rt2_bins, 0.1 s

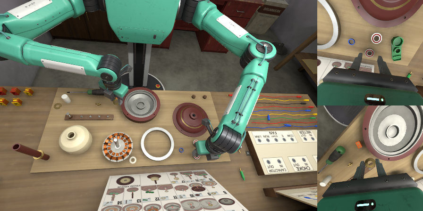R 484 -113 95, 1 1 -100, 49 87 1, 33. L 730 263 64, 1 0 -100, -2 100 0, 47. Base. Camera 848 -26 694, -49 16 -86, 6 99 15

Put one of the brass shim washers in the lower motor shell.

0 125 147 127 128 128 128 192 128 128 128 128 128 128 145 128 128 128
